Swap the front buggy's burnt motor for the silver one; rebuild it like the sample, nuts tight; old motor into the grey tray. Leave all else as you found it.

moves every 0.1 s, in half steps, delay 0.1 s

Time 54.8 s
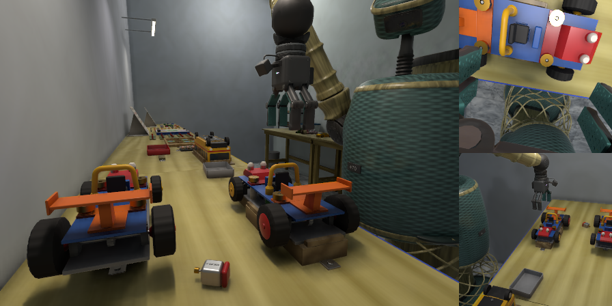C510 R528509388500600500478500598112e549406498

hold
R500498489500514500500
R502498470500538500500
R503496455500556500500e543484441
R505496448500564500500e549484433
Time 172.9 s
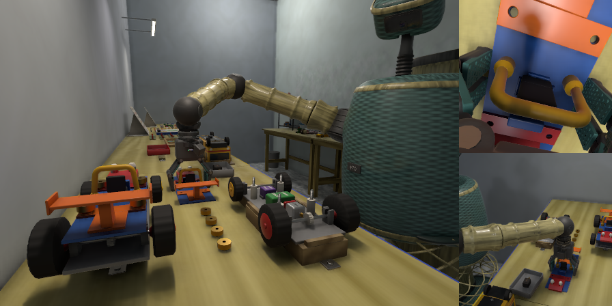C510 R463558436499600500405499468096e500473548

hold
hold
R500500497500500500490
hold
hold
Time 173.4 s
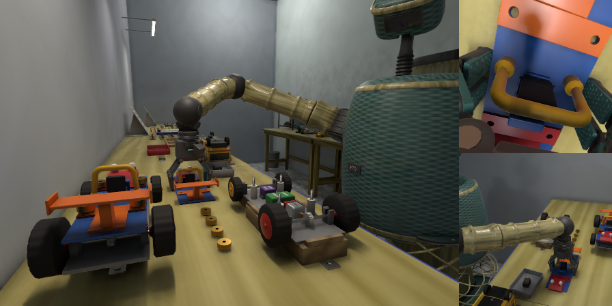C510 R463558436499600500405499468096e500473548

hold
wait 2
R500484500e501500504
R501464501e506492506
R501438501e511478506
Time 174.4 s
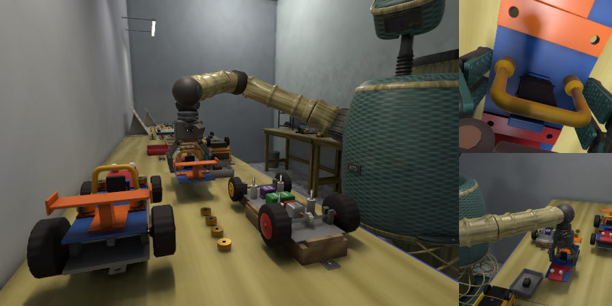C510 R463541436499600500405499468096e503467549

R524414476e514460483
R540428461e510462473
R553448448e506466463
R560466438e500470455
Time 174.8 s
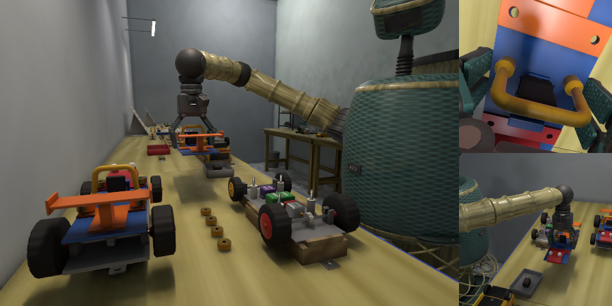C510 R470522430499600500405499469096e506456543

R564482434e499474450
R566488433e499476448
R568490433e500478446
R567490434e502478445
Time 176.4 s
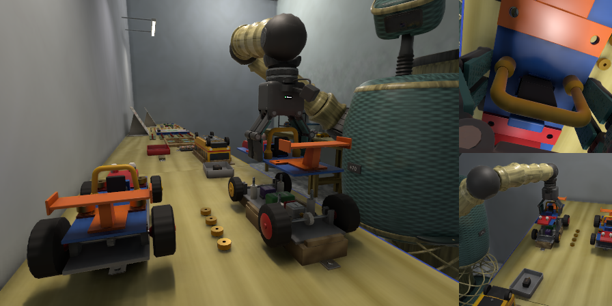C510 R522527377499600500405499468096e508445493

R500538500e490516493
R500518500
hold
hold
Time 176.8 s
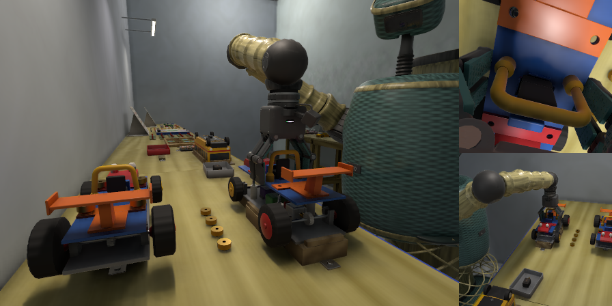C510 R523535377499600500405499468096e507447492

hold
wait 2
R501502501
R500508503
R500510503
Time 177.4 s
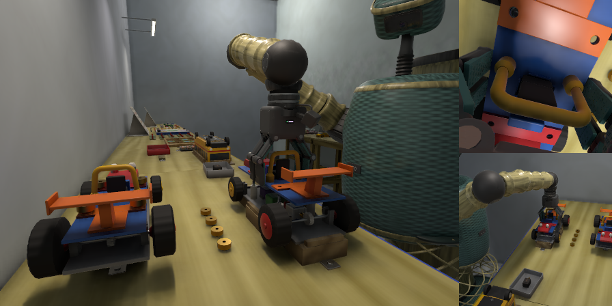C510 R523535377499600500405499468096e507447492

R500508500
R500508500
R500510500
R500510500
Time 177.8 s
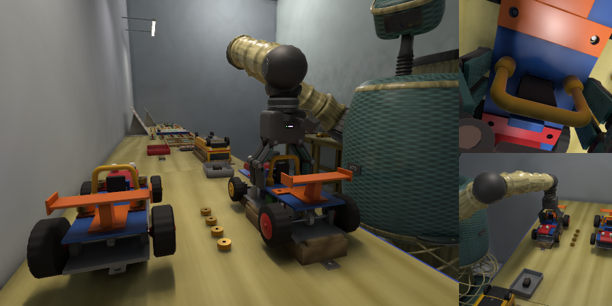C510 R523537377499600500405499468096e506448492

R500508500
R501508499
R501508499
R500508500
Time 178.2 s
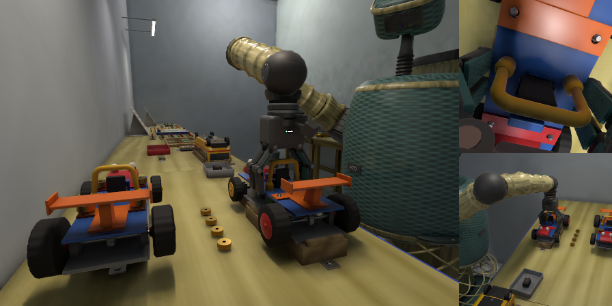C510 R523540377499600500405499468096e506449492

R500508500
R500506500
hold
hold
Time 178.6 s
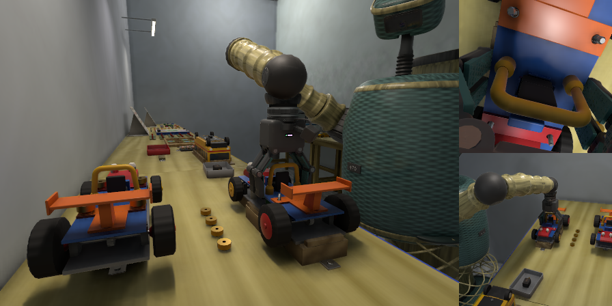C510 R522541377499600500405499468096e506449491

R500498500
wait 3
R500500500500500500510
hold
R500500500500500500507
hold
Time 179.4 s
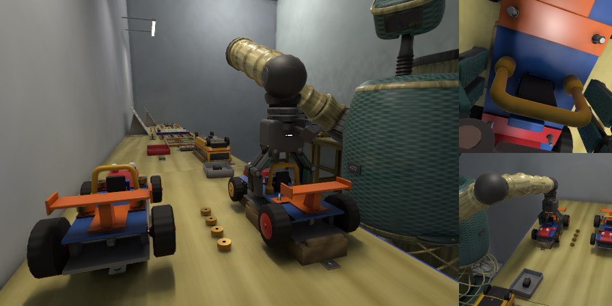C510 R522541377499600500405499468106e506449491

hold
hold
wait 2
R501480501
R501458501
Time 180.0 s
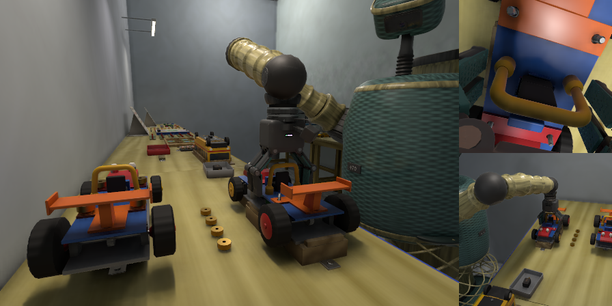C510 R522541377499600500405499468104e506449491

R501434499e514476511
R501418499500502500492e518472513
R500408500500520500500e527458513
R499404499500540500482e537448509
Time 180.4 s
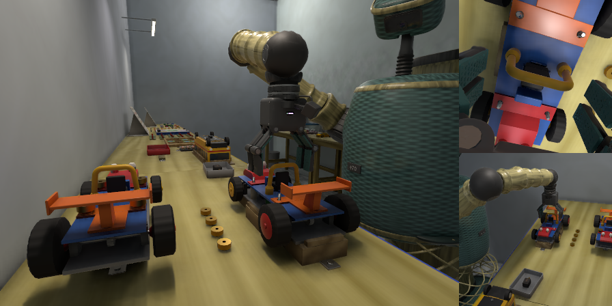C510 R522528377499600500405499469103e509444494

R492414494500554500500e541446502
R479432490500560500489e540454495
R463466483500562500500e528470483
R449502474500562500491e516486470
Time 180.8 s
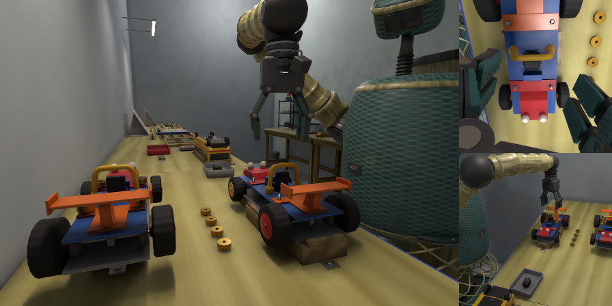C510 R519509375499600499401499512075e518432494

R437538470500560500500e503502460
R430558468500558500492e496514456
R427568468500556500500e492522452
R428572467499554501491e491524448
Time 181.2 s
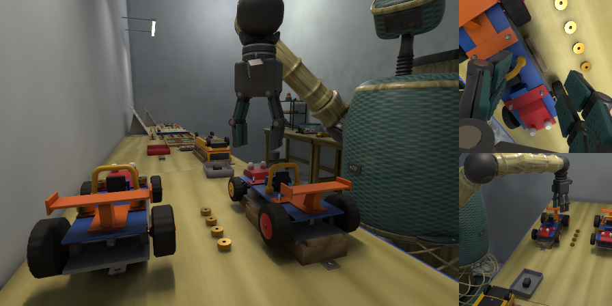C510 R505517369500600500416500554058e518434484

R435578468499554501500e491526450
R444584474499556501488e491528450
R459590481500554503500e492526455
R472588488500550503500e495522460
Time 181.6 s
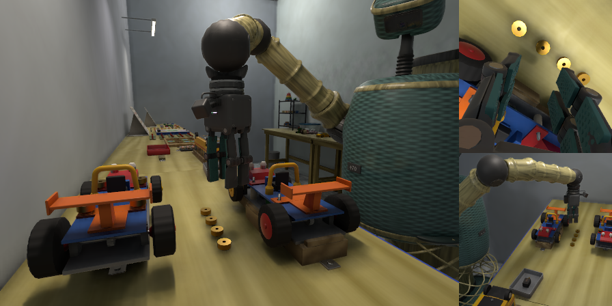C510 R492534363500600500445500584036e516440474

R487570493499538501500e497516472
R496548499499526501500
R499524501499512501500
hold
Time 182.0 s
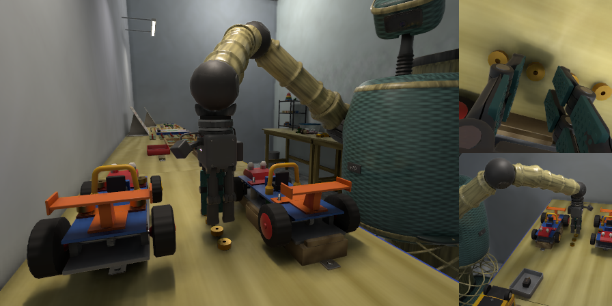C510 R489548362499600500469500595036e516442469

R500500500500500500500
hold
hold
R500512500
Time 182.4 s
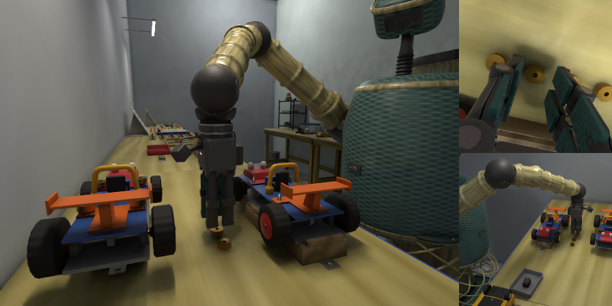C510 R489548362499600500469500595036e515442469

R501522501
R501526501
R500520500
R500512500
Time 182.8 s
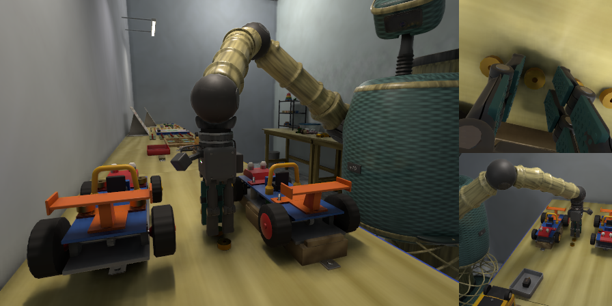C510 R489553362499600500469500595036e515444468

hold
hold
R501500499500500500476
hold
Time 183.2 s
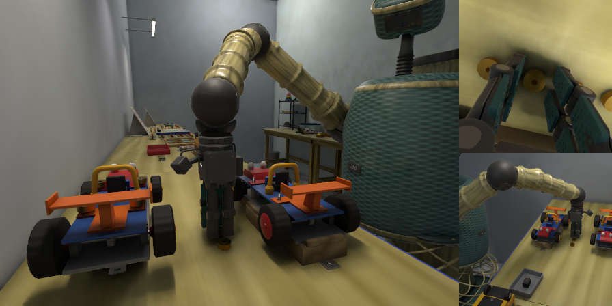C510 R489554362499600500469500595036e515444468

hold
hold
hold
hold
R501476501500496500500e501496510
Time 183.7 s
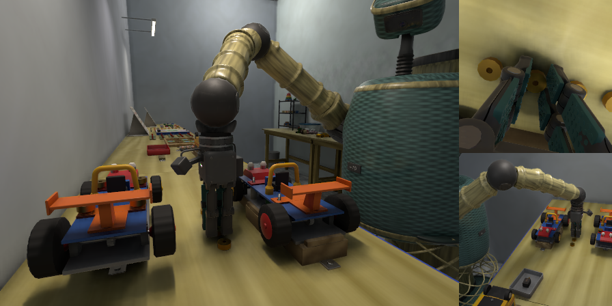C510 R489554362499600500469500595020e515444468

R506452500500492500500e504486516
R520428497500484500500e513474518
R538418493500474500500e517468517
R562424489500470500500e523468512
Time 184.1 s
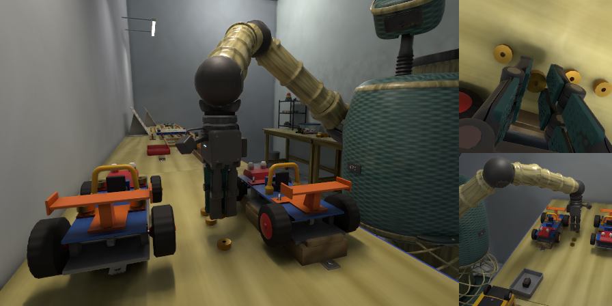C510 R493540361499600500457500590020e517439472

R581436485500470500500e525468506
R589448485501472499500e525470500
R585456487501474499500e523474497
R562482489501478499500e511490494
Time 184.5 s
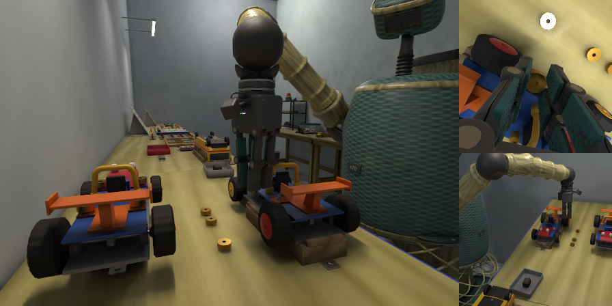C510 R511528358499600500439499579020e523432472

R535506493500482500500e500504494
R516512496e494506497
Re497502500
hold
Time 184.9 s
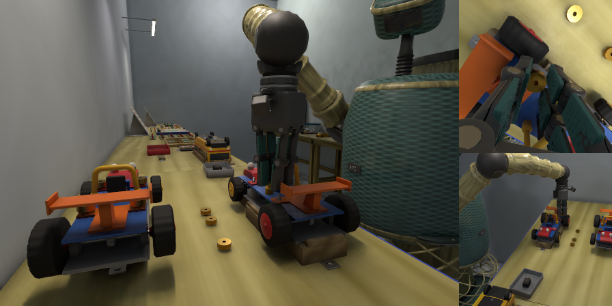C510 R516529357499600500433499574020e523433471

hold
hold
R503502503
R506504506
R507504507
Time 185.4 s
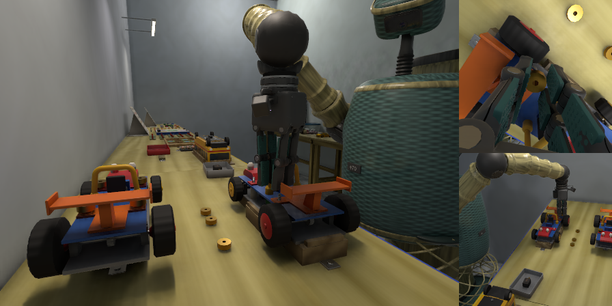C510 R517529357499600500433499574020e523432472

R508504506
R507502504
R507504504
R506506506
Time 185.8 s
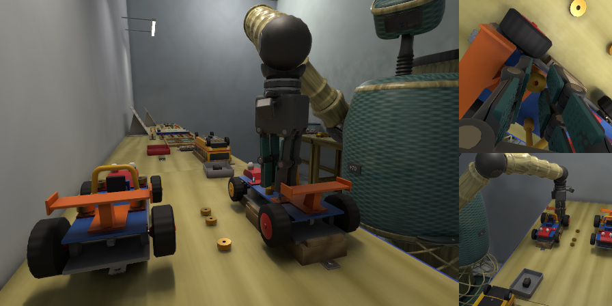C510 R518530359499600500433499574020e523432472

R504508504
R504508501
R501510499
R500510500
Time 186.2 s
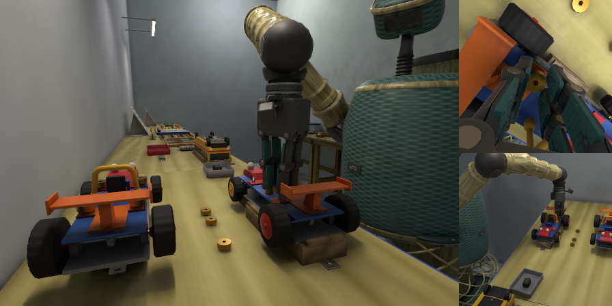C510 R519532359499600500433499574020e523432472

R500510500
R500508500
R500508500
R500506500
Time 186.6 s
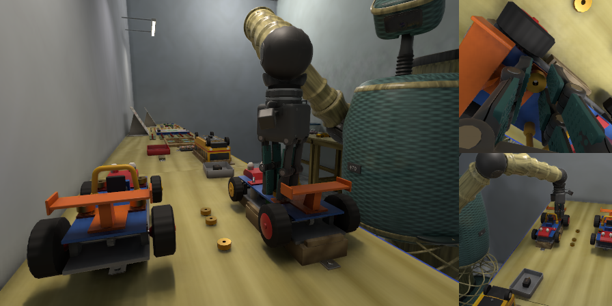C510 R519534359499600500433499574020e523432472

R500500500
hold
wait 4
R500500500500514500500
R500500500500530500500
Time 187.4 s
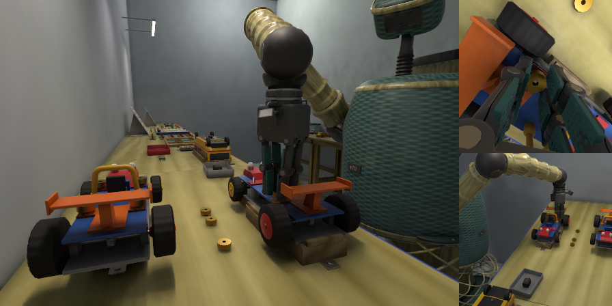C510 R519534359499600500436500577020e524432472

R500502500500536500500
R500502500500538500500e517486492
R500502500500536500500
R500502500500532500500
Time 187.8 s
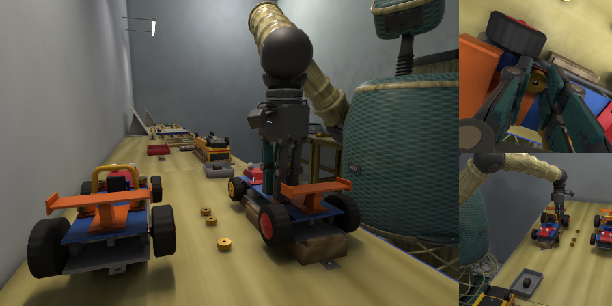C510 R519534359499600500460500591020e528428470

R500502500500520500500
R500502500500508500510
R500502500500502500509
hold
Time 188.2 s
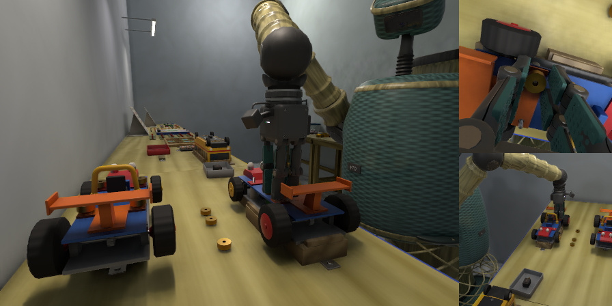C510 R519534359499600500469500595029e530427469

hold
hold
R499498507
R496498510
R477498503
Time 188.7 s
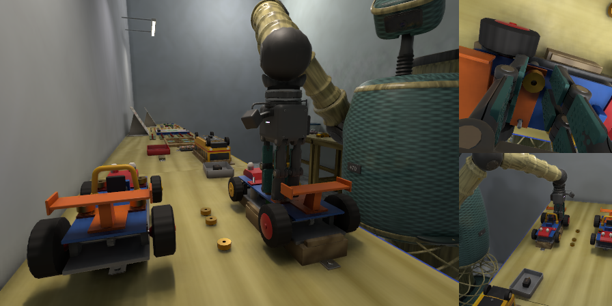C510 R518534360499600500468500595030e530426470

R465500490
R472500483e489516486
R496500482e496510484
R524500490
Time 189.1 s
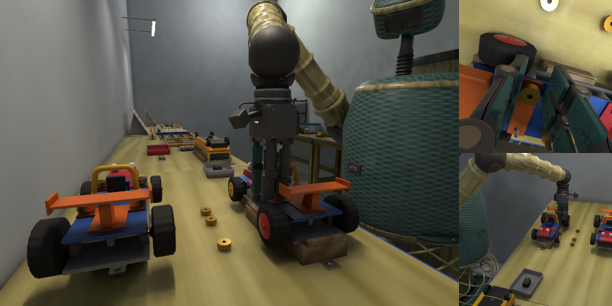C510 R514534357499600500468500595029e528429468

R542500506
R551500515
R547498516e514482511
R527500519
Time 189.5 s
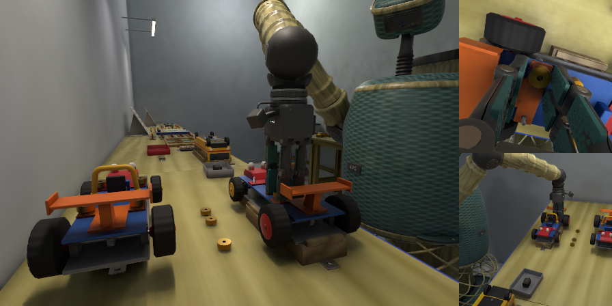C510 R523534360499600500469499595029e531425469

R503500520
R477500508
R460500494
R449500488e480522494
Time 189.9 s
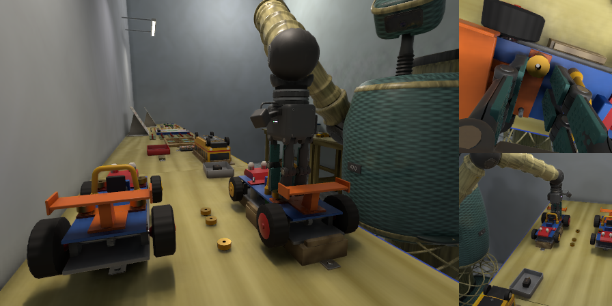C510 R520534361499600500468500595030e530426470

R451500487e480524491
R472500483
R497500480
R523500492
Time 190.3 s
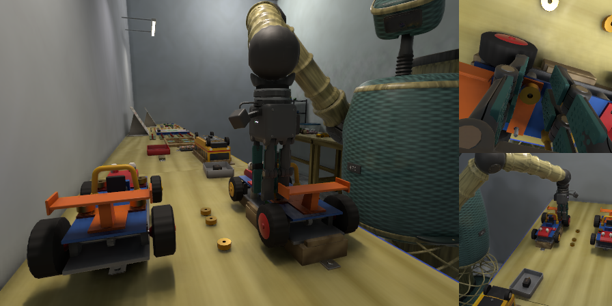C510 R514534357499600500468500595029e528429468

R541500507
R551500515
R547500516e513482510
R527500519
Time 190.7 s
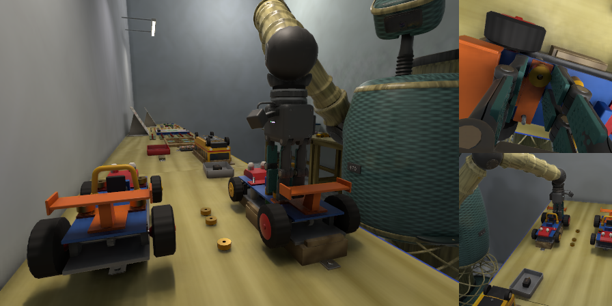C510 R523534360499600500468499595029e532425469

R503500520
R476500507
R459500493
R449500488e480522494
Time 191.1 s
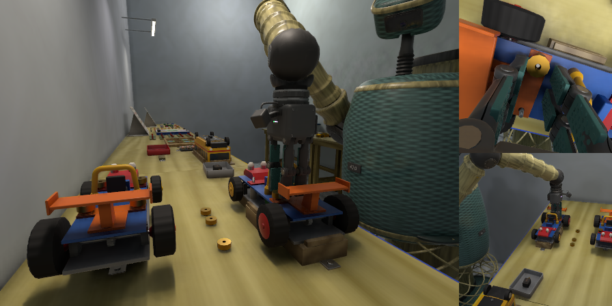C510 R520534361499600500468500595030e530426470

R451500487e480524491
R472500483
R496502482
R524500493
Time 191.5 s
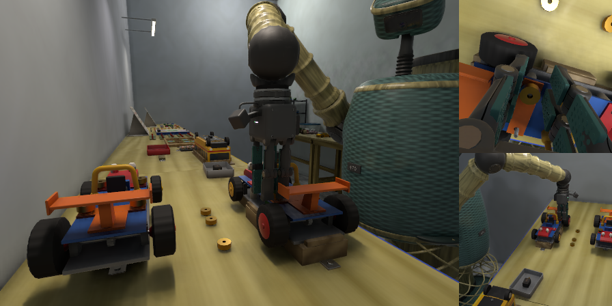C510 R514534357500600500468500595029e528429468

R542500506
R549498513
R547498516e513484510
R527500519
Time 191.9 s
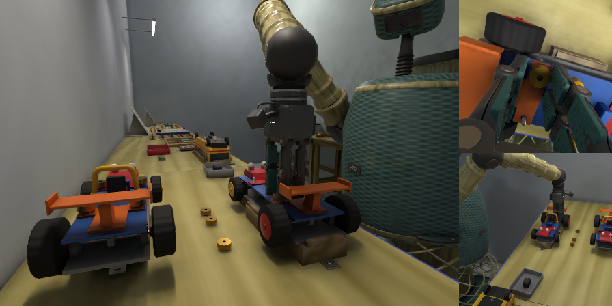C510 R523534360499600500469499595029e532425469

R503500520
R476500507
R459500493
R449500488
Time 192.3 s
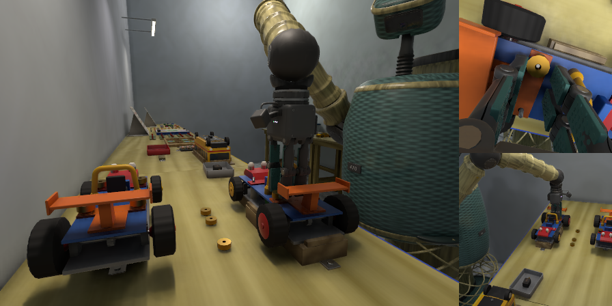C510 R521534361499600500468500595030e531425471

R451500487e480522491
R472500483
R496500482
R523500492
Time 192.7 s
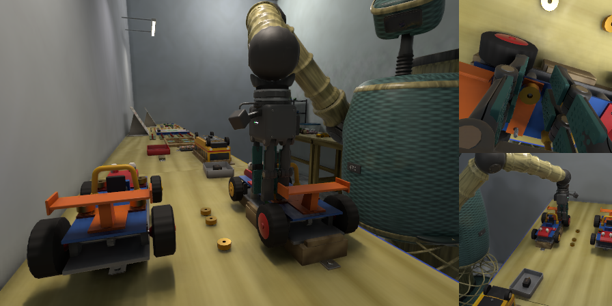C510 R514534357499600500468500595029e528429468

R542500506
R552500513e516482507
R547500513
R530500507
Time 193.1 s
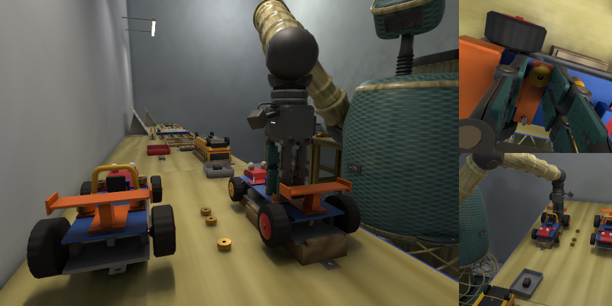C510 R523534360498600500468499595030e531425469

hold
hold
hold
R497498508
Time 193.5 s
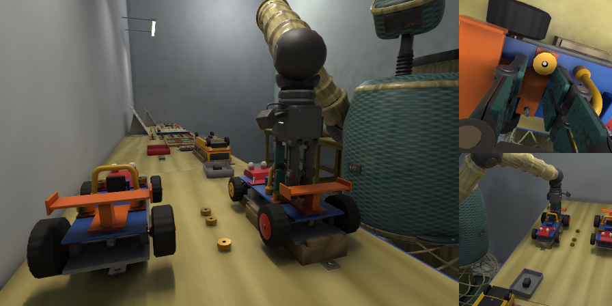C510 R525534360499600500469499595029e532425469

R491498517
R474498508
R459500493
R449502488e477522494
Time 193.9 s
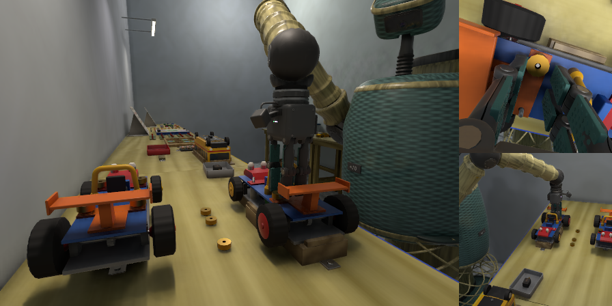C510 R520534361499600500468500595030e530426470

R451502487e479524493
R472502483
R497502480
R523500492
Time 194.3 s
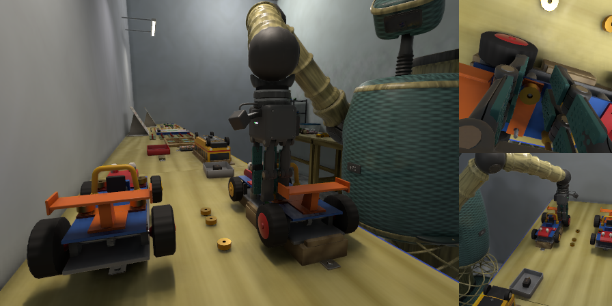C510 R514534357499600500468500595029e528429467

R541498507
R551498515
R547498516e513484510
R527500519
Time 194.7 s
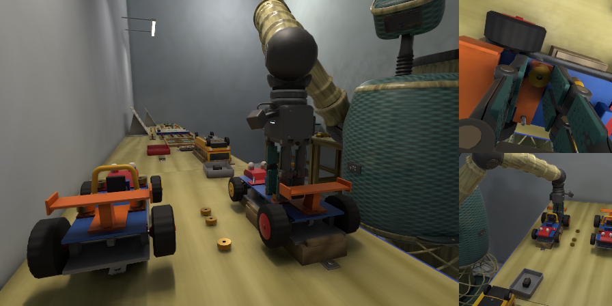C510 R523534360499600500468499595029e531425469

R503500520
R477500508
R459500493
R446500488
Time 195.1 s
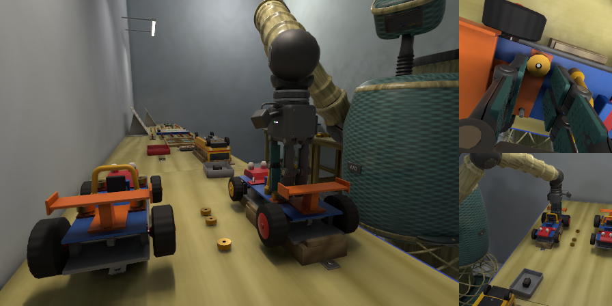C510 R521534361499600500468500595029e531425471

R451500487e482522490
R473500481e487518484
R496500482
R523500492
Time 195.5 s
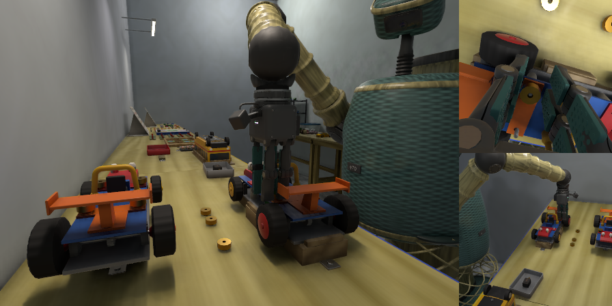C510 R514534358500600500468500595029e527429469

R542500506
R551500515
R547500516e514482511
R527500519
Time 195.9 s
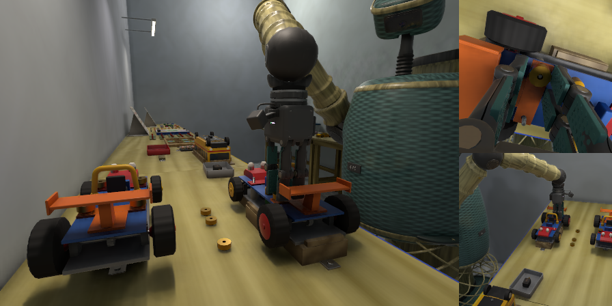C510 R523534360499600500468500595029e531425469

R503500520
R476500510
R458500494
R448500487e479522493
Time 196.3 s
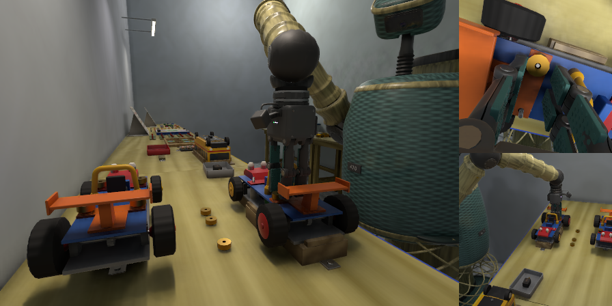C510 R520534361499600500468500595030e530426470

R451500487e482522490
R473500481e492516483
R497500480
R523500492
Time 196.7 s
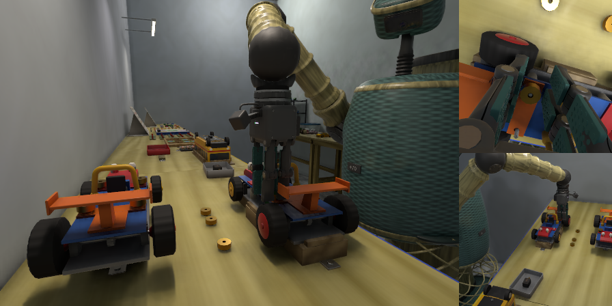C510 R514534358500600500468500595029e527429468

R541500507
R552500513
R547500516e514482511
R527500519
